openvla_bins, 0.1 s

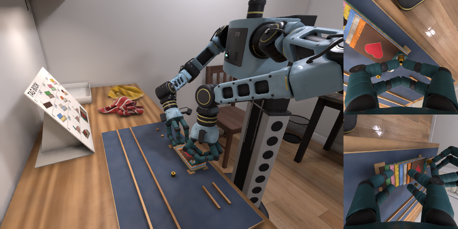R 34 105 702, 27 92 -27, 32 -35 -88, 28, tips 18 -23 131, 19 22 131, -19 22 131, -19 -22 131. L 96 152 591, -7 94 33, 90 20 -38, 3, tips 19 10 109, 19 -10 109, -19 -5 107, -19 6 107. Base. Camera 440, 2 -90 -43

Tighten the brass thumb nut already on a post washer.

128 128 128 128 128 128 64 128 128 127 128 128 128 128 128 128 128 128 128 131 128 128 129 106 116 0 128 132 130 128 124 131 128 124 130 128 130 130 128 128 128
